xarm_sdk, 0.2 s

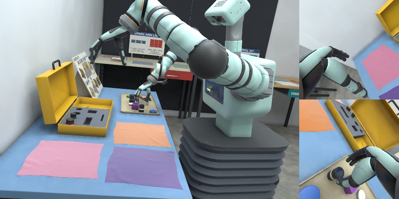R 327 -420 79, 0 0 -100, 97 25 0, 45, tips 13 10 104, 18 69 106, 4 68 106. L 548 153 372, 0 0 -100, -100 0 0, 81, tips 13 10 103, 18 -89 104, 3 -90 105. Base. Camera 566 955 488, -19 -94 -28, -98 17 11
right.set_servo_cartesian([327.1, -420.5, 78.8, 179.8, -0.1, 104.4])
right.set_gripper_position(479)
right.move_thumb(12.6, 10.4, 104.4)
right.move_index(18.2, 68.6, 105.6)
right.move_middle(3.8, 68.3, 105.7)
left.set_servo_cartesian([547.9, 153.1, 371.8, 179.9, 0.0, -89.9])
left.set_gripper_position(850)
left.move_thumb(12.7, 10.3, 103.3)
left.move_index(17.8, -89.0, 104.3)
left.move_middle(3.4, -89.5, 105.3)
base.move(0.0, 0.0, 0.0)

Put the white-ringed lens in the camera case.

right.set_servo_cartesian([327.4, -420.3, 76.3, 179.9, -0.1, 104.4])
right.set_gripper_position(475)
right.move_thumb(12.6, 10.5, 104.4)
right.move_index(18.1, 67.9, 105.6)
left.set_servo_cartesian([548.0, 152.8, 371.7, 179.9, 0.0, -89.9])
base.move(0.1, 0.1, 0.0)
